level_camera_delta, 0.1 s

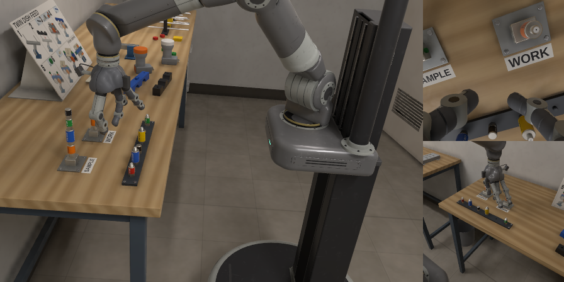R -246 577 1136, -1 100 0, 38 0 92, 34, tips 0 -30 176, 30 124 158, 0 27 178, -30 124 158. Base. Camera 1541, 4 48 88, 100 -8 0

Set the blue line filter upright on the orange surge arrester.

R528499470501444499500t500500500i500500500m500500500r500501500 B500500500
